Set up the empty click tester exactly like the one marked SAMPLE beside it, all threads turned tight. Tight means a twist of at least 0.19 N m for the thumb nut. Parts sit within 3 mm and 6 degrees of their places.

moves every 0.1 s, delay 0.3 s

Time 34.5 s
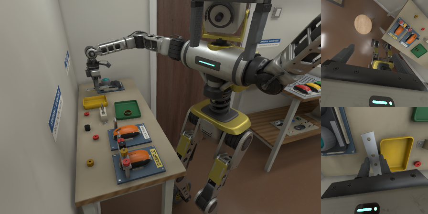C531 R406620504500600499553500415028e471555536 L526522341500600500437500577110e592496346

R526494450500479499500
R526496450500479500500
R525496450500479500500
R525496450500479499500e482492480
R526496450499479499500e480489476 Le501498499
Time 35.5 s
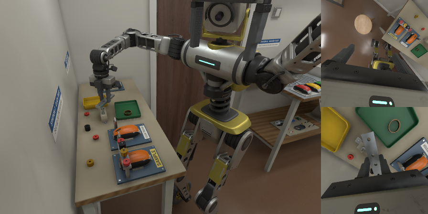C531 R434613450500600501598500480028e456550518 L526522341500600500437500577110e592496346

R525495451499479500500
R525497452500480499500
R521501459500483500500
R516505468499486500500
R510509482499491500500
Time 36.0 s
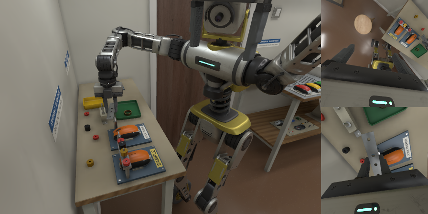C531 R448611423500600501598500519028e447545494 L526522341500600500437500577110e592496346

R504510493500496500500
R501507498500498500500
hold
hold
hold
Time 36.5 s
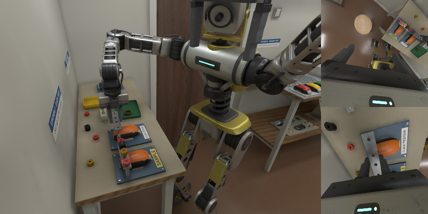C531 R453615414500600500594500534028e446546484 L526522341500600500437500577110e592496346

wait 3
R499500500
R499501500500501500500
R499503500
R500504500
R500505500
R500505500
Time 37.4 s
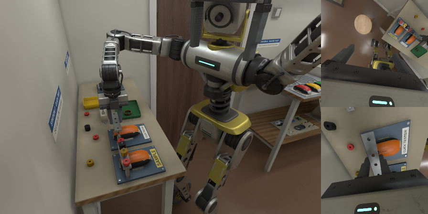C531 R453616414500600500594500533028e446547484 L526522341500600500437500577110e592496346

R500505500
R500505500
R500505500
R500505500
R500505500
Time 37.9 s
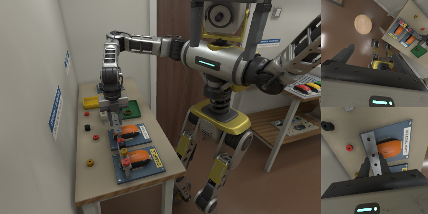C531 R453618414500600500594500533028e446548484 L526522341500600500437500577110e592496346

R500504500
R500504500
R500505500
R500504500e500498499
hold
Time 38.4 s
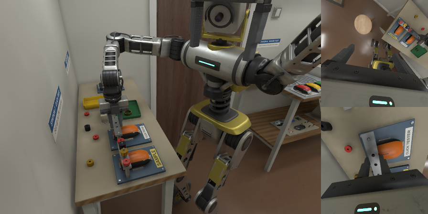C531 R453621414500600500594500533028e446549483 L526522341500600500437500577110e592496346

hold
hold
R500500500500500500513
hold
hold
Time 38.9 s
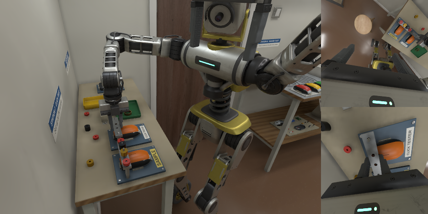C531 R453622414500600500594500533028e446549483 L526522341500600500437500577110e592496346

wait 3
R500494500
R499488500500498500500
R493485500500491500500
R486485500500482500500
R475488499500473500500
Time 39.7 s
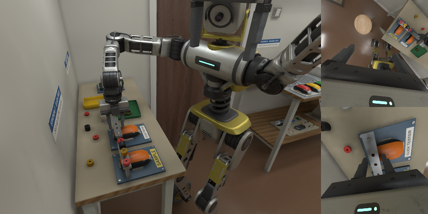C531 R453620414500600500594500534041e446548483 L526522341500600500437500577110e592496346

R468493498500468500500
R465499499500466500500
R467506499500466500500
R473516499500466500500
R480525499500467500500
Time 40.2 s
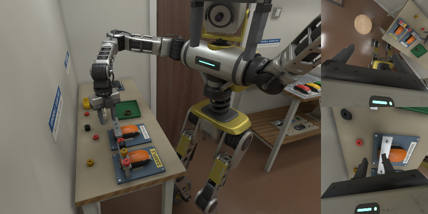C531 R441614413500600500571500570041e446547484 L526522341500600500437500577110e592496346

R489528500500474500500e499511493
R496527500499482501500e500507496
R500521500499490501500e499508497
R500513500e500507498
R500506500500500500500
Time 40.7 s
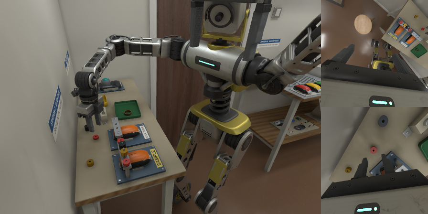C531 R430625413501600500524500597041e445553481 L526522341500600500437500577110e592496346

hold
hold
hold
hold
R497505500
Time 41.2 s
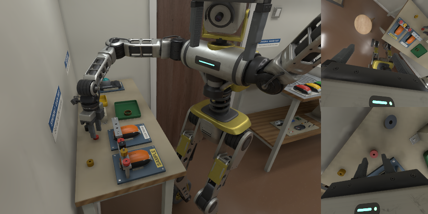C531 R430631413500600500518500598041e445554480 L526522341500600500437500577110e592496346

R496510501
R497513501
R498513500
R499510500
R500506500
R500503500
hold
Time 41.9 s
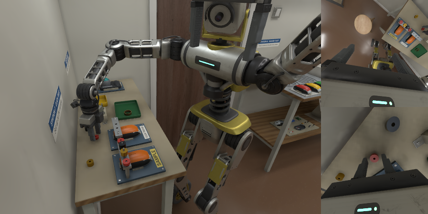C531 R428636413500600500518500598041e445557479 L526522341500600500437500577110e592496346

hold
hold
hold
R500500500500500500479
hold
hold
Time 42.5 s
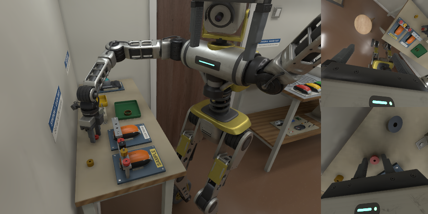C531 R428637413500600500518500598041e445558479 L526522341500600500437500577110e592496346

R500500500500500500493
hold
hold
R500496500
R500491500500499500500
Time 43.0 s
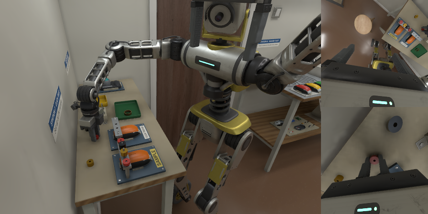C531 R428637413500600500518500598024e445558479 L526522341500600500437500577110e592496346

R502484499500493500500
R506479498500485500500
R512473495500476500500
R520470491500470500500
R526469489500468500500
R529472488501468500500
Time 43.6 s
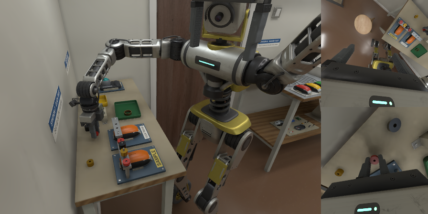C531 R430629413500600500502500600024e445554480 L526522341500600500437500577110e592496346

R531475487501468500500e501486490
R532477486500468499500e502485488
R531482487500470499500e502489487
R529488488500473500500e501496488
R523499490500478500500e501499487
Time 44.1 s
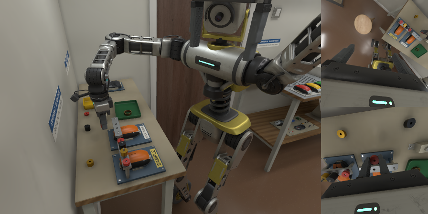C531 R445614406500600500445500584024e446546477 L526522341500600500437500577110e592496346

R515509493500483500500e500504492
R508512497500489500500e500505494
R503510499500495500500e500504497
R500506500500498500500
hold
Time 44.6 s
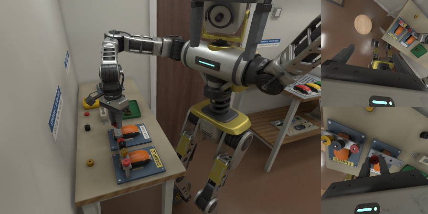C531 R457612401500600500415500553024e446546471 L526522341500600500437500577110e592496346

hold
R500500500
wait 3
R500501500
R500502500
R500503500
R500504500
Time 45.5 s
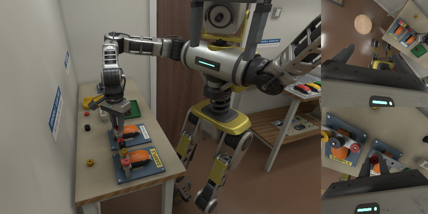C531 R457615401500600500414500551024e446547471 L526522341500600500437500577110e592497346

R500505500
R500506500
R500506500
R500505500
R500503500
